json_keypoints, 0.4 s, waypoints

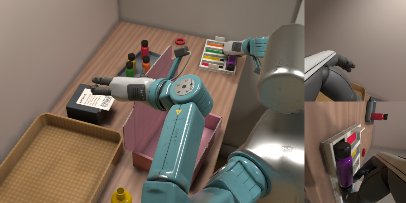R 619 -388 34, 40 -64 -65, 85 53 -1, 16, tips 16 24 124, 15 66 126, 7 44 68. L 467 295 371, 76 -39 -53, -49 -87 -6, 96, tips 15 12 123, 21 -106 124, 4 -106 125. Base. Camera -76 707 960, 52 -49 -69, -68 -74 1
{"right": {"points": [571.1, -310.4, 112.4, 603.7, -397.4, 34.3, 634.1, -378.3, 34.0], "thumb": [15.5, 23.8, 124.4], "index": [15.3, 65.6, 125.8], "middle": [6.8, 43.7, 68.5]}, "left": {"points": [376.2, 341.3, 434.3, 438.8, 244.2, 367.8, 495.3, 345.3, 374.6], "thumb": [15.1, 11.9, 123.1], "index": [21.2, -105.6, 124.3], "middle": [4.1, -106.1, 125.3]}, "base": [0.0, 0.0, 0.000]}

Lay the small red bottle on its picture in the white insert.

{"right": {"points": [579.5, -284.2, 164.0, 613.1, -369.8, 83.5, 650.6, -341.6, 82.8], "thumb": [15.5, 17.2, 124.4], "index": [15.3, 75.6, 125.8], "middle": [5.8, 43.6, 73.3]}, "left": {"points": [376.2, 341.3, 434.4, 438.8, 244.2, 367.9, 495.3, 345.3, 374.7]}, "base": [0.1, -0.4, 0.000]}
